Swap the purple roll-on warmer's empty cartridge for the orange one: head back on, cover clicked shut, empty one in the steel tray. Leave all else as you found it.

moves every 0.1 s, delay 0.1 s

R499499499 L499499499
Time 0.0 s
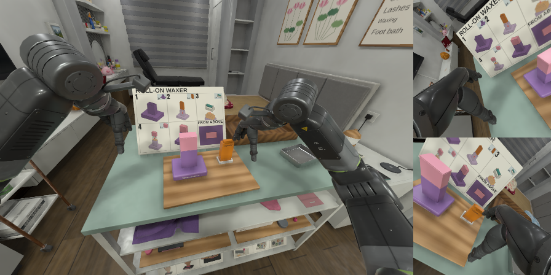C534 R538565343500600500471500596096t515488623i521606624m504606625r487607622l472604602e604566301 L445554333500600500529500404096t515512623i521394624m504394625r487393622l472396602e404555272

hold
Ri501500500r500489501l500498501
Ri502500500m501500500r500458494l502476507
Rm502500500r502436467l506446496
Rm502500500r503449447l507439468
Ri501500500r502476456l505460455
Rl501489465
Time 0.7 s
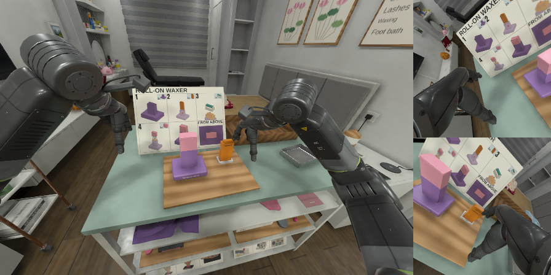C534 R538565343500600500471500596096t515488623i523606624m506606625r489543591l477550598e604566301 L445554333500600500529500404096t515512623i521394624m504394625r487393622l472396602e404555272

Rl500501483
Rr500500498l500501494
Rr500501496l501500497
Li501500500r500511501l500502501
Rr500500498 Li502500500m501500500r500542494l502524507
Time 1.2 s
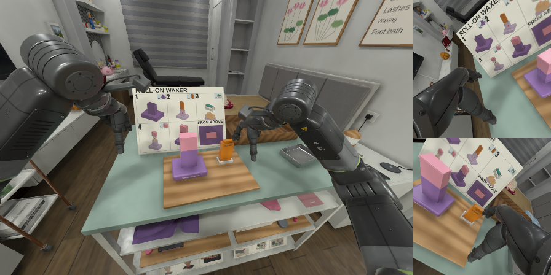C534 R538565343500600500471500596096t515488623i524605624m506606625r490540569l478539561e604566301 L445554333500600500529500404096t515512623i521394624m504394625r487393622l472396602e404555272

Rr500500499 Lm502500500r502564467l506554496
Li502500500r503552448l507561468
Lr502524456l504538454
Ll502512463
Lr500500495l500500483
